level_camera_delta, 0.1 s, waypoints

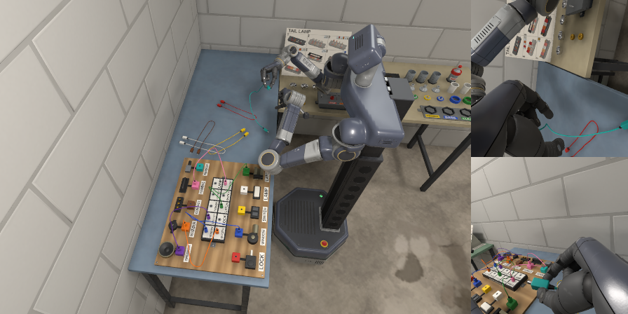R 163 965 1206, -8 55 -83, -96 -27 -8, 2, tips 16 34 124, 16 57 126, 7 45 63, -10 43 56, -22 41 51. L 226 1048 1157, -52 79 33, -53 0 -85, 19, tips 15 -23 124, 15 -70 126, 6 -44 74, -10 -40 66, -22 -39 59. Base. Camera 1289, 0 79 61, 100 0 0

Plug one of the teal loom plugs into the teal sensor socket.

R492386476485522507498t502518494i503482493m500500500r500500500l501499501 L500500500500500500499t500500500i500500500m500500499r500500500l500500500 B500500500
